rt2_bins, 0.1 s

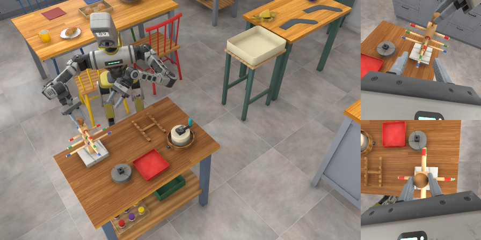R 577 -235 1087, 39 30 -87, 60 -80 0, 33. L 502 -43 1100, 44 -69 -57, -84 -54 0, 60. Base. Camera 1860 61 2349, -66 14 -73, 24 97 -3

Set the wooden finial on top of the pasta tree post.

0 129 129 124 128 128 128 255 128 128 128 128 128 128 115 128 128 128
